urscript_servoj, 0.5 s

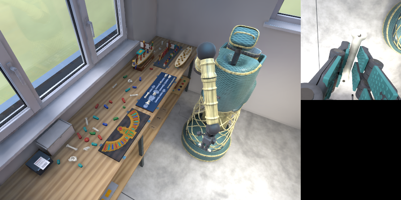R joints 141 -10 34 109 -24 -36 145, 606 130 79, 0 0 -100, -100 4 0, 16. Torso joints 523. Base. Camera 1429 251 1348, -54 -41 -73, -62 79 1
servoj([2.4683, -0.1788, 0.6015, 1.9037, -0.4190, -0.6213, 2.5349])
rq_move(217)
set_torso([0.523])
set_base([0.000, 0.000, 0.0000])

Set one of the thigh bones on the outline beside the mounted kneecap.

servoj([2.4689, -0.1788, 0.6000, 1.9054, -0.4196, -0.6193, 2.5347])
rq_move(223)
set_base([0.000, 0.000, -0.3183])
